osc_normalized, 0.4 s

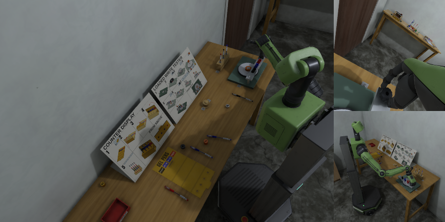R 549 -554 96, 0 0 -100, 23 -97 0, 4, tips 2 32 124, 30 57 125, 7 45 69, -10 41 61. Base. Camera -174 675 1294, 53 -29 -80, -60 -79 -11

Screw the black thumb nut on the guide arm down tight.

[0.000, -0.001, -0.004, 0.000, 0.000, 0.000, 0.99, 0.029, -0.012, -0.004, -0.015, 0.004, -0.007, 0.000, 0.000, 0.000, 0.000, 0.000, 0.000, 0.000, 0.000, 0.000]
